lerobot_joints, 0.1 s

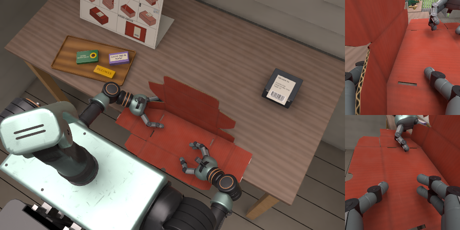R joints -24 7 107 69 -69 -11, 338 -75 814, 27 84 -48, 96 -18 22, 48, tips 0 -33 146, 12 32 147, -12 32 147. L joints -4 10 83 80 -73 -15, 433 95 801, 24 -89 -38, -97 -20 -14, 74, tips 0 46 145, 12 -45 147, -12 -45 147. Torso joints 750. Base. Camera 15 -281 2030, 32 26 -91, 52 -85 -6
{"right_j1.pos": -24.1, "right_j2.pos": 7.4, "right_j3.pos": 106.7, "right_j4.pos": 68.8, "right_j5.pos": -69.0, "right_j6.pos": -11.3, "right_grip.pos": 38, "right_thumb_x.pos": 0.0, "right_thumb_y.pos": -32.6, "right_thumb_z.pos": 145.5, "right_index_x.pos": 11.5, "right_index_y.pos": 32.1, "right_index_z.pos": 146.7, "right_middle_x.pos": -11.5, "right_middle_y.pos": 32.0, "right_middle_z.pos": 146.8, "left_j1.pos": -4.5, "left_j2.pos": 9.8, "left_j3.pos": 82.6, "left_j4.pos": 80.1, "left_j5.pos": -73.0, "left_j6.pos": -14.9, "left_grip.pos": 58, "left_thumb_x.pos": 0.0, "left_thumb_y.pos": 45.7, "left_thumb_z.pos": 145.4, "left_index_x.pos": 11.5, "left_index_y.pos": -45.2, "left_index_z.pos": 146.7, "left_middle_x.pos": -11.5, "left_middle_y.pos": -45.0, "left_middle_z.pos": 146.8, "t1.pos": 750.3, "forward.pos": 0.0, "left.pos": 0.0, "turn_left.pos": 0.0}

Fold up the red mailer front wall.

{"right_j1.pos": -30.0, "right_j2.pos": 6.5, "right_j3.pos": 110.6, "right_j4.pos": 71.8, "right_j5.pos": -68.2, "right_j6.pos": -28.0, "right_grip.pos": 40, "right_thumb_x.pos": 0.0, "right_thumb_y.pos": -34.4, "right_thumb_z.pos": 145.9, "right_index_x.pos": 11.5, "right_index_y.pos": 33.1, "right_index_z.pos": 146.7, "right_middle_x.pos": -11.5, "right_middle_y.pos": 33.0, "right_middle_z.pos": 147.0, "left_j1.pos": -4.9, "left_j2.pos": 9.2, "left_j3.pos": 81.4, "left_j4.pos": 79.3, "left_j5.pos": -71.3, "left_j6.pos": -17.9, "left_grip.pos": 62, "left_thumb_x.pos": 0.0, "left_thumb_y.pos": 49.1, "left_thumb_z.pos": 147.1, "left_index_x.pos": 11.5, "left_index_y.pos": -45.5, "left_index_z.pos": 146.7, "left_middle_x.pos": -11.5, "left_middle_y.pos": -45.7, "left_middle_z.pos": 146.6, "t1.pos": 749.5, "forward.pos": 0.0, "left.pos": 0.0, "turn_left.pos": 0.0}
